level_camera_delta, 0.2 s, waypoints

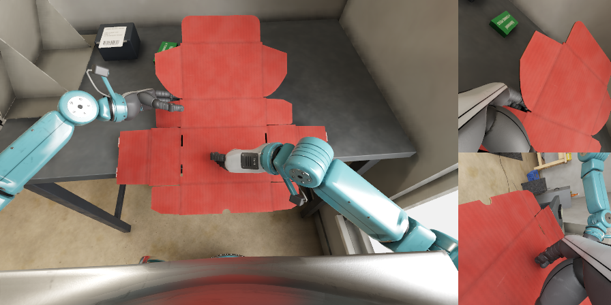R 23 500 275, -6 81 58, -100 -4 -5, 96, tips 8 -9 123, 18 102 125, 4 103 125. L -123 420 392, 99 17 -4, 6 -55 -83, 74, tips 15 -3 124, 21 -93 125, 4 -91 125. Base. Camera 1368, 0 86 51, 100 0 0

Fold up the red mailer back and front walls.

R503515504500502497500t507502501i503499500m500501500 L500496465531514501485t500500500i500509501m499501500 B500500500
